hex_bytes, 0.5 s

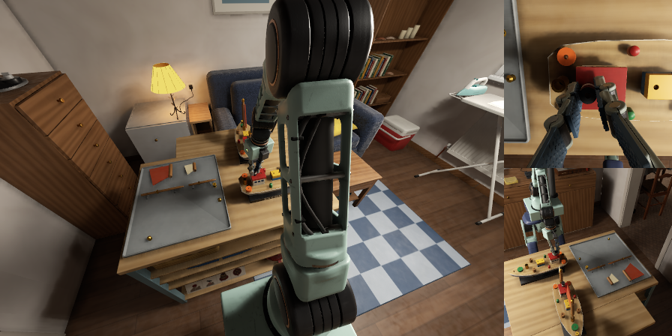R 11 549 537, -9 99 15, 86 0 51, 18. Base. Head -16 45. Camera 1533, 0 71 71, 100 0 0

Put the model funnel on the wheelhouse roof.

800800800800800800C21800800800800800
